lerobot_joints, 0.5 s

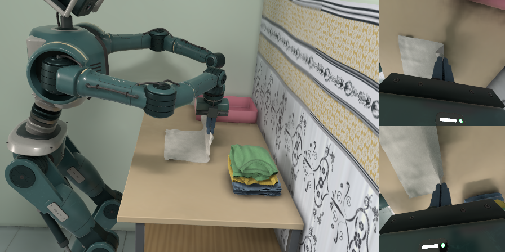R joints 83 22 -84 79 -93 84 -31, 528 -52 105, 2 15 -99, 100 -5 1, 2. L joints 93 29 -100 74 98 -87 -49, 539 173 103, -9 1 -100, 99 -6 -9, 2. Torso joints 339. Base. Camera 341 -1385 646, 8 93 -37, 100 -6 6
{"right_j1.pos": 83.1, "right_j2.pos": 21.5, "right_j3.pos": -83.7, "right_j4.pos": 79.0, "right_j5.pos": -93.2, "right_j6.pos": 84.4, "right_j7.pos": -30.6, "right_grip.pos": 2, "left_j1.pos": 93.4, "left_j2.pos": 29.4, "left_j3.pos": -100.1, "left_j4.pos": 74.2, "left_j5.pos": 98.3, "left_j6.pos": -86.6, "left_j7.pos": -49.3, "left_grip.pos": 2, "t1.pos": 339.1, "forward.pos": 0.0, "left.pos": 0.0, "turn_left.pos": 0.0}

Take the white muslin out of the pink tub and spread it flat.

{"right_j1.pos": 79.8, "right_j2.pos": 12.2, "right_j3.pos": -84.9, "right_j4.pos": 55.6, "right_j5.pos": -93.6, "right_j6.pos": 81.0, "right_j7.pos": -44.8, "right_grip.pos": 0, "left_j1.pos": 85.7, "left_j2.pos": 17.1, "left_j3.pos": -98.2, "left_j4.pos": 45.1, "left_j5.pos": 99.3, "left_j6.pos": -85.7, "left_j7.pos": -65.5, "left_grip.pos": 5, "t1.pos": 339.1, "forward.pos": 0.0, "left.pos": -0.1, "turn_left.pos": 0.0}
